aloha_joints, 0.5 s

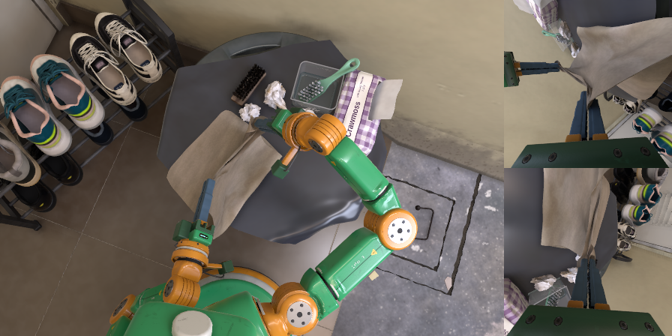R joints 103 80 -80 101 -81 78 -101, 423 -286 593, 50 25 -83, 68 48 56, 2. L joints 27 -8 -66 130 -19 -89 94, 353 -130 575, 78 -53 -34, 2 56 -83, 2. Torso joints 331. Camera 165 -143 1475, 20 -9 -98, -42 -91 0
[0.472, -0.143, -1.161, 2.264, -0.328, -1.557, 1.642, 0.03, 1.792, 1.398, -1.392, 1.763, -1.408, 1.358, -1.765, 0.03, 0.331]

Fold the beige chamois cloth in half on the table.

[0.513, -0.143, -1.191, 2.252, -0.350, -1.623, 1.757, 0.00, 1.778, 1.398, -1.400, 1.769, -1.430, 1.320, -1.792, 0.00, 0.330]
